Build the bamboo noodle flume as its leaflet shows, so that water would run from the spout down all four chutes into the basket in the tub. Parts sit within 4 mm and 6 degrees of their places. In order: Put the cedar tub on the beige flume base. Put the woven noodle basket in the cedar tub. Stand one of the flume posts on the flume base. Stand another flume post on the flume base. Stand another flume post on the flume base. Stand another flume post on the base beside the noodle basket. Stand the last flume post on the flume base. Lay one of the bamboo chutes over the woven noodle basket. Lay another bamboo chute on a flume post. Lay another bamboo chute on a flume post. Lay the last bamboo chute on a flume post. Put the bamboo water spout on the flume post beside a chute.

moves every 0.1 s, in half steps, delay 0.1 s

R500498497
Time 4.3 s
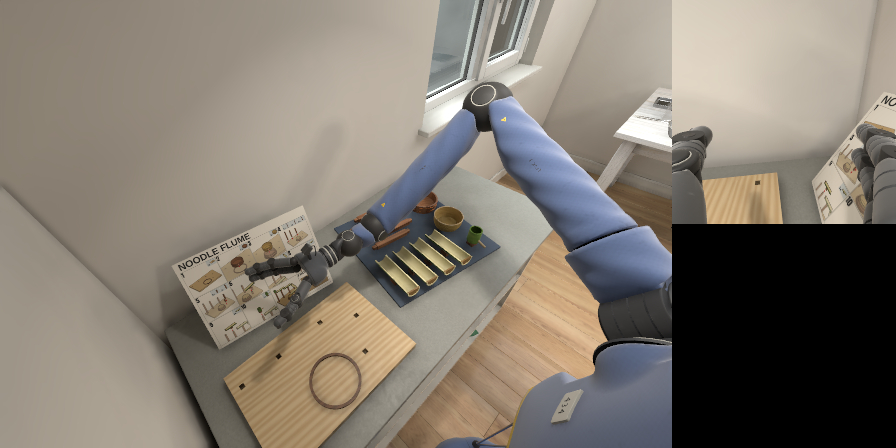C544 R444665355418509444444507583152t500408677i515590678m485590678e590586438

R500494497
R502486497e500494503
R502474497e500482503
R501464496e499470502
R500458497e500464500
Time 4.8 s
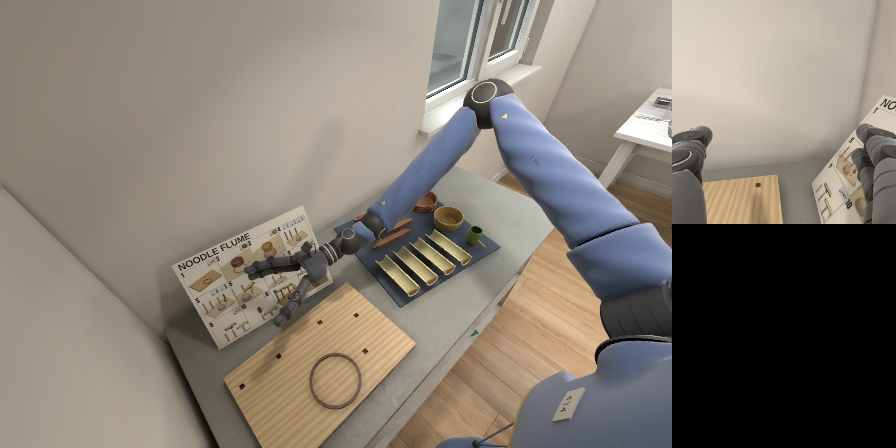C544 R444662355418509444444507583152t500408677i515590678m485590678e590583438

R500446497e504458501
R500446497e506460502
R501452498e503464502
R501456498e500464503
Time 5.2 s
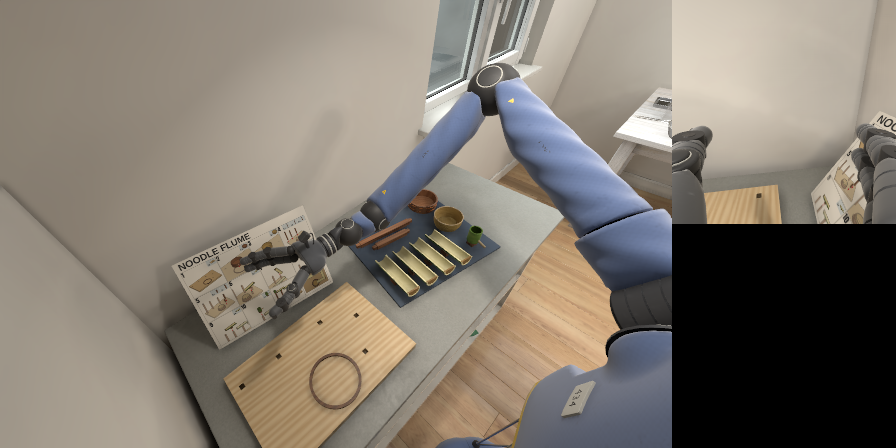C544 R444653355418509444444507583152t500408677i515590678m485590678e591574438

R500456497e499462502
R501456496e499462502
R501454496e500462503
R501452496e500460503
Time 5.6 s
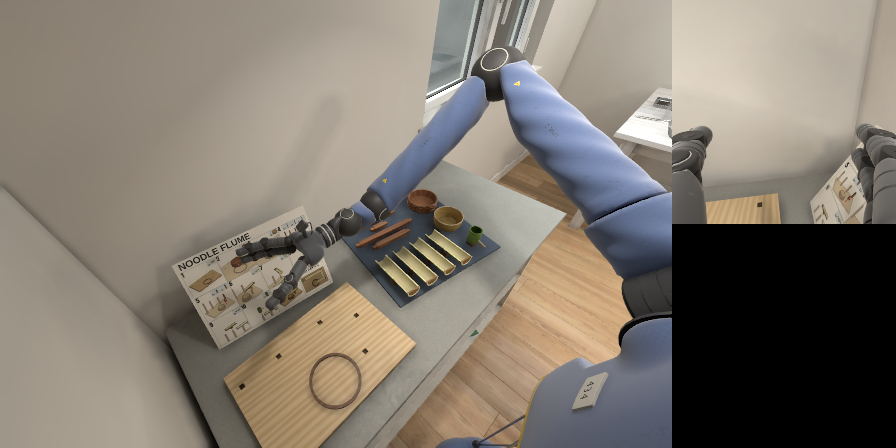C544 R444642355418509444444507583152t500408677i515590678m485590678e591562438

R500454497e500462503
R500454497e500462503
R501452498e502460501
R502456497e502462501
